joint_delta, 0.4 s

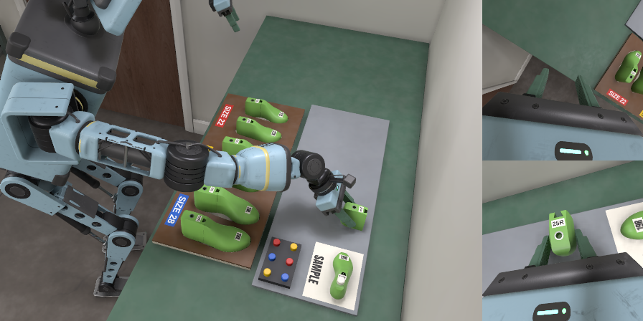R joints 117 24 -109 43 -113 44 57, 809 -351 34, 63 -23 -74, -34 -94 1, 47. L joints 127 70 -83 118 -100 84 48, 520 347 188, 42 0 -91, 0 -100 0, 53. Torso joints 365. Base. Camera 483 -1098 1099, 3 67 -74, 100 -4 0

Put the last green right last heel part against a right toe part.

R520517500537494519512489 L500501500501500500500500 B500500500
